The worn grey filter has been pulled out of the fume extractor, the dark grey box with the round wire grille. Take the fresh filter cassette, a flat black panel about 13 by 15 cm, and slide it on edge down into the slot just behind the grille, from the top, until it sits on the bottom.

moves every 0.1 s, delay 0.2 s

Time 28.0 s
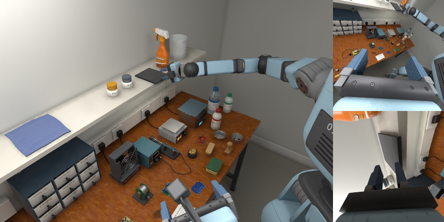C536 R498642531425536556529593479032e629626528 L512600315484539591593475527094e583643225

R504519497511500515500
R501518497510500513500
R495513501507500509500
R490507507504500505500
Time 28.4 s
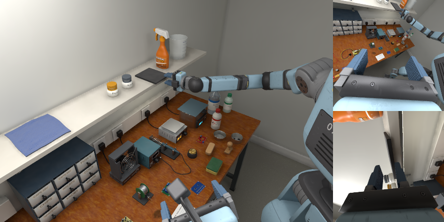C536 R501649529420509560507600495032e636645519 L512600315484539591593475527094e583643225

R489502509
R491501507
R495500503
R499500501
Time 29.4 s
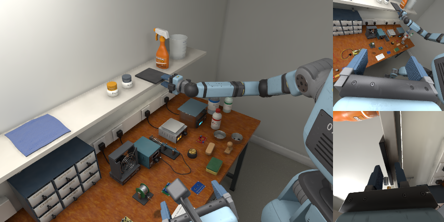C536 R496651532420500560500600500032e633653514 L512600315484539591593475527094e583643225

R498499501
hold
R499500501
R499500501500500500468
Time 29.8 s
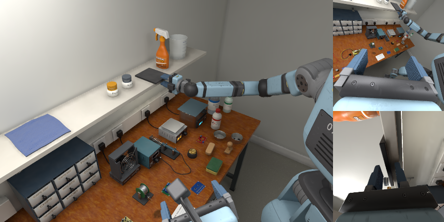C536 R496651533420500560500600500032e632653514 L512600315484539591593475527094e583643225

hold
hold
hold
hold
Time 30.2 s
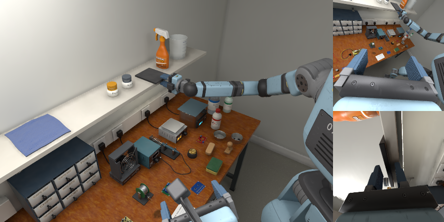C536 R495651533420500560500600500028e632653514 L512600315484539591593475527094e583643225

hold
R500499500
R500495500
R502490498
R508487494
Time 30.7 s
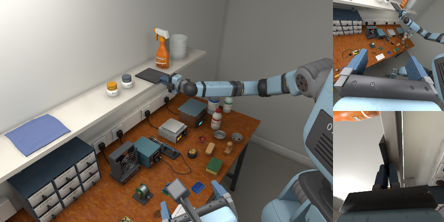C536 R495650533420500560500600500009e632653514 L512600315484539591593475527094e583643225

R514487490
R514490490
R510495493e508497502
R504499496
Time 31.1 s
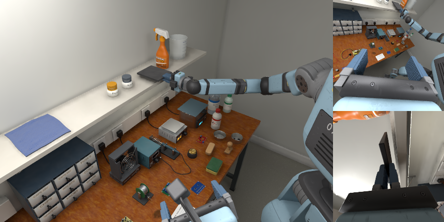C536 R499645530420500560500600500009e635650516 L512600315484539591593475527094e583643225

hold
R500500500
hold
hold
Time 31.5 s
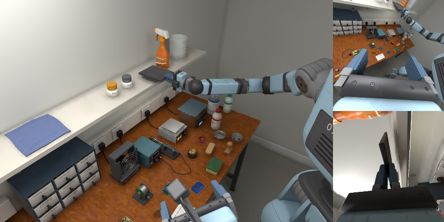C536 R501645528420500560500600500009e637650516 L512601315484539591593475527094e583643225

hold
hold
Re501514490
Re500528480
Re499533475
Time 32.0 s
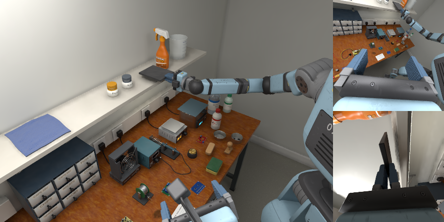C536 R501645528420500560500600500009e637650516 L512600315484539591593475527094e583643225

Re498532474
Re496530474
Re495528473
R501499499e495522477
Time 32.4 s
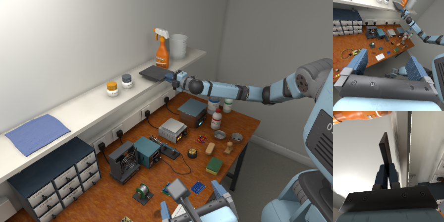C536 R501644528420500560500600500009e636662507 L512600315484539591593475527094e583643225

R504496497499500499500e500508492
R509492494497500496500e506493508
R516486488494500492500e512480519
R522481483492500489500e514473524
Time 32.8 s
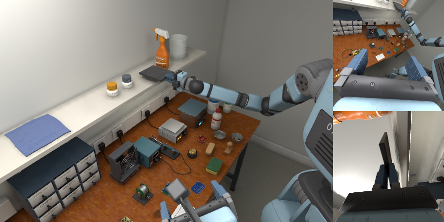C536 R502644528420501560501600499009e635671498 L512601315484539591593475527094e583643225

R527477480490500487500e513471525
R528476477489500486500
R525478475488499485500
R519482474488500485500
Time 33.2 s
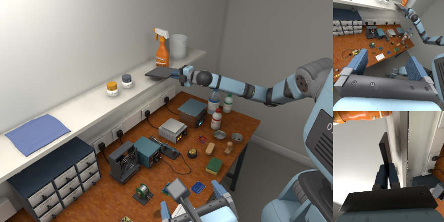C536 R511636521422520559516598488009e641661508 L512600315484539591593475527094e583643225

R510489471489500485500
R499497467489500485500
R484508464490500486500
R473516464491500487500
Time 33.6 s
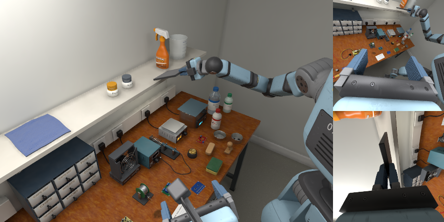C536 R520629509429546553537589472009e637651515 L512600315484539591593475527094e583643225

R468520466491500488500
R468520468492500490500e452477505
R469520469493500491500e453487497
R469520470492500491500
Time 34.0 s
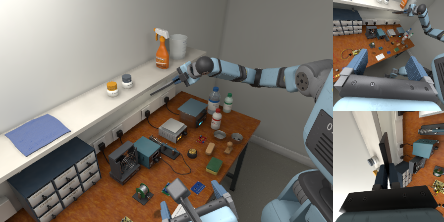C536 R510634494440566545553575461009e618640521 L512601315484539591593475527094e583643225

R467521468492500491500
R466522466492500490500
R465522465493500490500
R465521465493500491500
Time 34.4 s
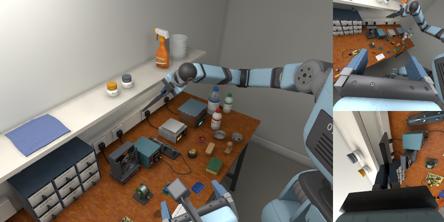C536 R497643480451579537563562453009e598642515 L512600315484539591593475527094e583643225

R466521465492500491500
R467521466492500490500
R467521466493500490500
R466522467493500491500
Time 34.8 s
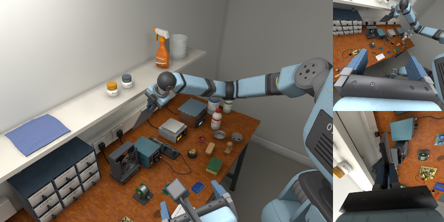C536 R482653465464589528572545447009e578650498 L512601315484539591593475527094e583643225

R466522473492500491500
R467523482492500490500
R470523494493500491500
R474522504494500492500
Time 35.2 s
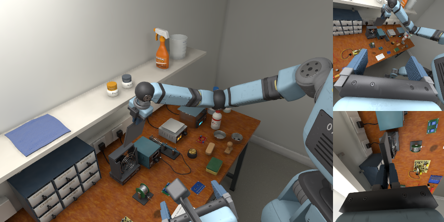C536 R467663451479596518577527443009e563652481 L512601315484539591593475527094e583643225

R482516508495500495500
R489510507497500498500
R495504505499500499500
R499501503
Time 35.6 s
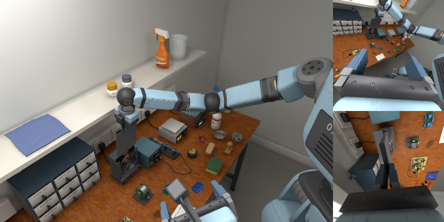C536 R456671450491599508580512441009e554649472 L512601315484539591593475527094e583643225

hold
R500501501
hold
hold
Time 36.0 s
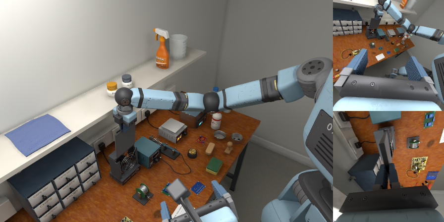C536 R454672451492599508580511441009e553648471 L512600315484539591593475527094e583643225

R500504500
R500509500
R499512501500501500500
R498513502
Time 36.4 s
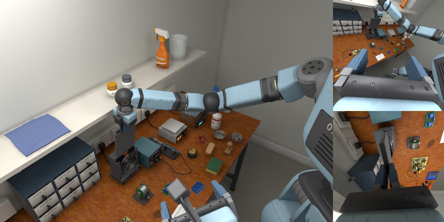C536 R454674451492599508580511441009e553649471 L512600315484539591593475527094e583643225

R498513502499500499500
R498513502
R498513501499500499500
R498515502499500498500
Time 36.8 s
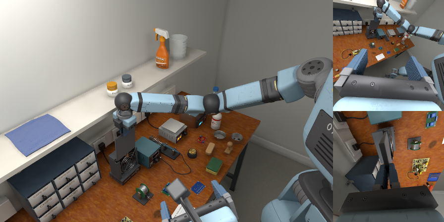C536 R454680452493600507580509441009e553650470 L512600315484539591593475527094e583643225

R498517502498500498500
R497520502498500498500
R497524502498500497500
R496526503498500497500
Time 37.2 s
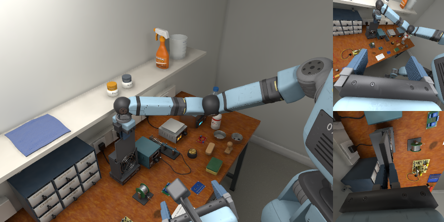C536 R453687453496600504580506441009e553650468 L512600315484539591593475527094e583643225

R497528503498500498500
R498528501499500499500
R500527500
R500525500
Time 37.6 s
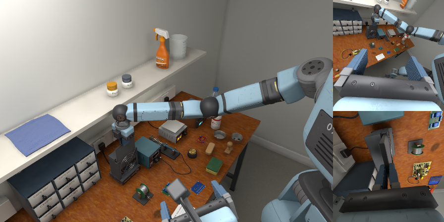C536 R451699454500600501580501440009e551651464 L512601315484539591593475527094e583643225

R500519500
R500512500
R500508500
R500508500
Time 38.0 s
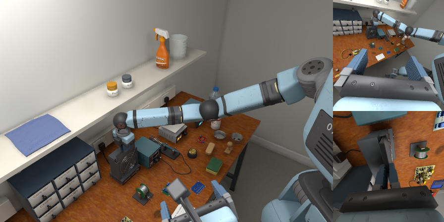C536 R451708454500600502580501440009e550652461 L512601315484539591593475527094e583643225

R500507500
R500506500
hold
hold
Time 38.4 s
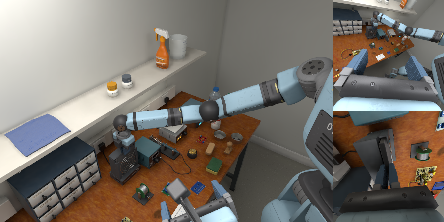C536 R451712454500600502580501440009e550652459 L512600315484539591593475527094e583643225

hold
R500500500500500500521
hold
hold
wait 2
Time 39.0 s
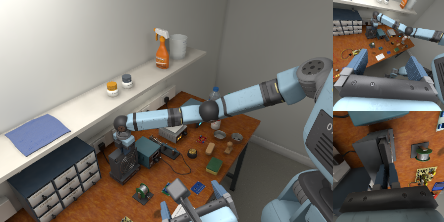C536 R451712454500600502580501440010e550652459 L512600315484539591593475527094e583643225

hold
R500497500
R500491500
R502484499501500501509
